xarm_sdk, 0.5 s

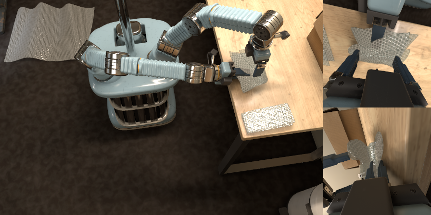R 391 467 879, 0 96 -28, 1 -28 -96, 9. L 383 486 942, 0 5 -100, -100 0 0, 88. Camera 950 89 1930, -40 2 -91, 14 99 -4
right.set_servo_cartesian([391.3, 467.2, 878.9, -106.5, -0.5, 0.1])
right.set_gripper_position(79)
left.set_servo_cartesian([383.3, 485.8, 941.9, 179.9, 2.8, -90.0])
left.set_gripper_position(794)

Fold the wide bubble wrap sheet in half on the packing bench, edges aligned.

right.set_servo_cartesian([393.9, 450.1, 885.0, -104.9, -0.4, 0.1])
right.set_gripper_position(48)
left.set_servo_cartesian([381.1, 486.2, 948.4, 183.1, 4.6, -89.4])
